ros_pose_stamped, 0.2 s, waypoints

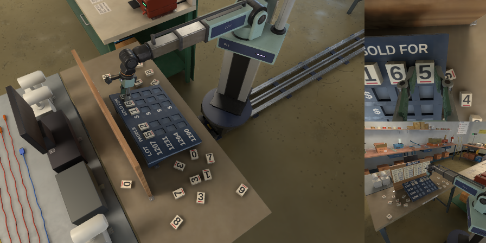R 709 -418 115, 26 -16 -95, -53 -85 0, 34. Base. Camera 1271 192 1100, -47 -23 -85, -44 90 0
pose: {position: {x: 0.7088, y: -0.4181, z: 0.1152}, orientation: {x: 0.950, y: -0.273, z: 0.147, w: 0.040}}
gripper: {position: 0.0340}
base: {forward: 0.0000, left: 0.0000, turn_left: 0.000}

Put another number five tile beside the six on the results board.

pose: {position: {x: 0.7091, y: -0.4180, z: 0.1156}, orientation: {x: 0.950, y: -0.273, z: 0.147, w: 0.040}}
gripper: {position: 0.0476}
